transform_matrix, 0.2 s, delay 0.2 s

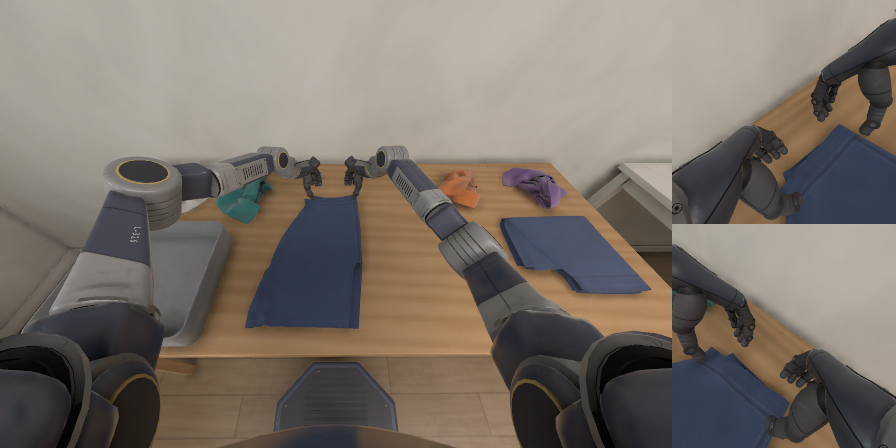R 710 -55 875, -7 25 -97, 97 26 0, 56, tips 15 11 124, 21 83 126, 4 83 125, -13 84 122, -27 86 109. L 708 73 875, -7 -25 -97, -97 25 0, 57, tips 15 -11 124, 21 -82 125, 4 -83 125, -13 -83 122, -28 -85 110. Base. Head 0 52. Camera 111 0 1434, 62 0 -79, 0 -100 0
right matrix: -0.253 0.965 -0.066 0.710 0.933 0.262 0.248 -0.055 0.256 0.001 -0.967 0.875; gripper: 0.056; thumb: 0.015 0.011 0.124; index: 0.021 0.083 0.126; middle: 0.004 0.083 0.125; ring: -0.013 0.084 0.122; little: -0.027 0.086 0.109
left matrix: -0.244 -0.967 -0.066 0.708 -0.934 0.253 -0.251 0.073 0.260 0.001 -0.966 0.875; gripper: 0.057; thumb: 0.015 -0.011 0.124; index: 0.021 -0.082 0.125; middle: 0.004 -0.083 0.125; ring: -0.013 -0.083 0.122; little: -0.028 -0.085 0.110
base: 0.000 0.000 0.000
head: -0.002 0.902

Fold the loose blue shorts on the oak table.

right matrix: -0.253 0.965 -0.067 0.715 0.933 0.262 0.248 -0.051 0.257 0.000 -0.966 0.842; gripper: 0.065; thumb: 0.015 0.006 0.124; index: 0.021 0.087 0.126; middle: 0.004 0.087 0.125; ring: -0.013 0.088 0.122; little: -0.027 0.089 0.109
left matrix: -0.245 -0.967 -0.066 0.717 -0.934 0.254 -0.250 0.065 0.259 0.001 -0.966 0.842; gripper: 0.065; thumb: 0.015 -0.007 0.124; index: 0.021 -0.087 0.125; middle: 0.004 -0.087 0.125; ring: -0.013 -0.088 0.122; little: -0.028 -0.089 0.109
head: 0.000 0.902
